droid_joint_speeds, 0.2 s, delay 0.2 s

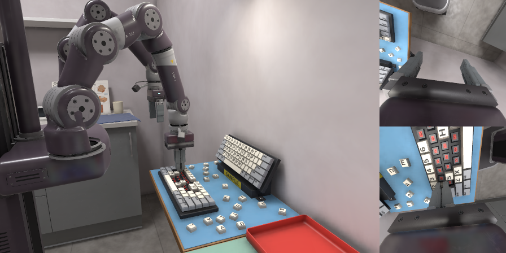R joints -20 25 27 108 0 20 -63, 379 -75 42, 0 0 -100, -99 13 0, 6. L joints -2 7 18 114 0 41 2, 380 178 178, 0 0 -100, 0 100 0, 94. Torso joints 691. Base. Camera 67 -816 369, 42 88 -22, 90 -44 -2

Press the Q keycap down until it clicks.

[0.01, -0.14, -0.05, 0.08, 0.00, 0.11, -0.01, 0.92, 0.00, -0.02, 0.00, 0.01, 0.00, 0.00, 0.00, 0.00, -0.001, 0.000, 0.000, 0.00]
